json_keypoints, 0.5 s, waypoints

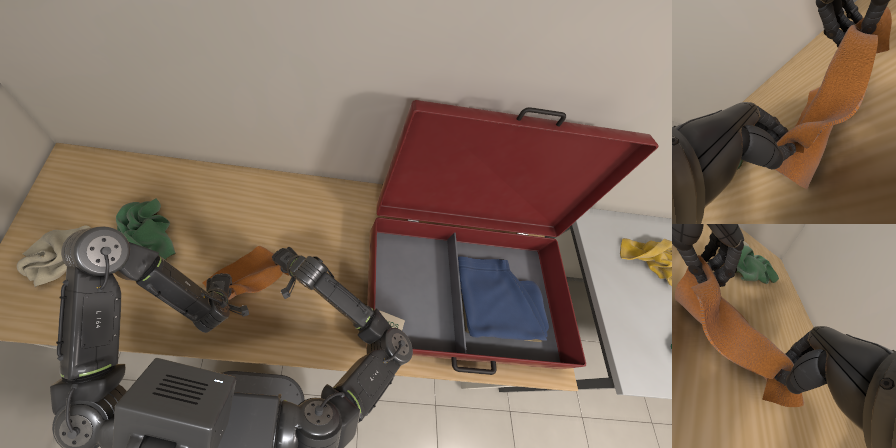R 493 -78 907, 5 5 -100, 67 74 7, 1, tips 12 36 102, 14 50 105, 3 49 105, -11 44 102, -23 45 92. L 408 71 895, 7 1 -100, -98 -19 -7, 0, tips 16 -37 102, 18 -51 106, 4 -48 105, -11 -44 102, -23 -45 92. Base. Camera 125 -152 1965, 45 -7 -89, 7 -99 12
{"right": {"points": [486.2, -84.0, 1026.5, 485.8, -85.6, 906.0, 499.7, -70.2, 907.6], "thumb": [11.5, 36.3, 102.2], "index": [14.0, 50.2, 105.1], "middle": [2.6, 49.3, 104.7], "ring": [-11.0, 44.2, 102.0], "little": [-23.5, 45.1, 91.7]}, "left": {"points": [400.3, 70.3, 1014.9, 398.5, 69.1, 894.5, 418.1, 72.8, 895.8], "thumb": [16.2, -37.1, 101.8], "index": [18.1, -51.0, 106.0], "middle": [3.7, -47.8, 104.9], "ring": [-10.9, -43.8, 102.0], "little": [-23.4, -44.8, 92.2]}, "base": [0.0, 0.0, 0.000]}

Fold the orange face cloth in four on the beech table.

{"right": {"points": [470.8, -156.7, 1071.8, 477.1, -152.6, 951.6, 493.2, -141.1, 954.5], "thumb": [16.4, 61.2, 88.3], "index": [16.6, 32.5, 98.0], "middle": [4.3, 41.2, 101.2], "ring": [-11.0, 44.1, 101.9], "little": [-23.6, 46.0, 91.7]}, "left": {"points": [415.7, 30.4, 1070.4, 422.0, 29.9, 950.2, 441.8, 28.5, 952.9], "thumb": [16.7, -59.3, 89.6], "index": [16.7, -31.0, 97.8], "middle": [4.1, -40.2, 101.5], "ring": [-10.1, -44.3, 102.6], "little": [-23.2, -45.5, 92.1]}, "base": [0.1, 0.0, 0.000]}
